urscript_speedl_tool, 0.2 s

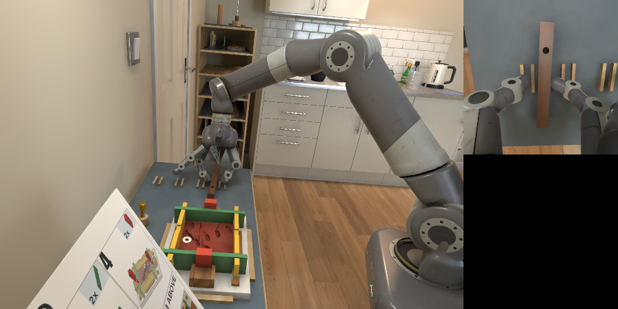R -14 446 831, -2 97 -26, -100 0 7, 31, tips 0 -28 175, 30 124 157, 0 26 178, -30 125 157. Base. Camera 488, 3 40 92, 100 -8 0

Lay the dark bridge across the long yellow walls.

speedl(in_tool([0.002, 0.009, 0.001, 0.00, 0.00, 0.00]), a=5)
rq_move(204)
set_thumb([0.000, 0.000, 0.000])
set_index([0.000, 0.000, 0.000])
set_middle([0.000, 0.000, 0.000])
set_ring([0.000, 0.000, 0.000])
set_base([0.000, 0.000, 0.00])
